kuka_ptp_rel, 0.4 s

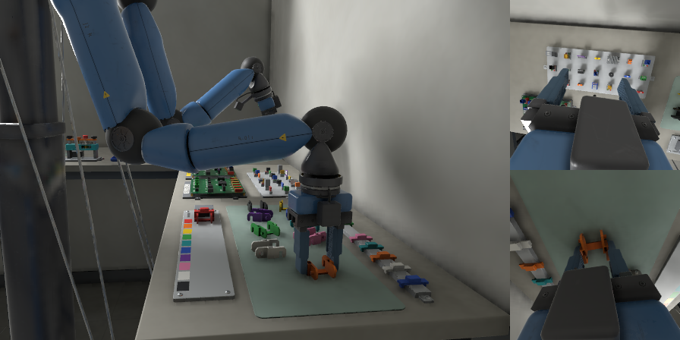R joints 12 12 89 0 -100 65, 501 -307 14, 1 0 -100, -98 -22 -1, 46. L joints 23 8 122 0 -105 -23, 492 391 182, 39 16 -91, 3 -99 -16, 94. Torso joints 761. Base. Camera 368 -916 278, 4 98 -17, 100 -4 2

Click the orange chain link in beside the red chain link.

R: PTP_REL {A1 -0.08, A2 0.09, A3 0.58, A4 -0.11, A5 -0.73, A6 0.07}
R: GRIP(35.7)
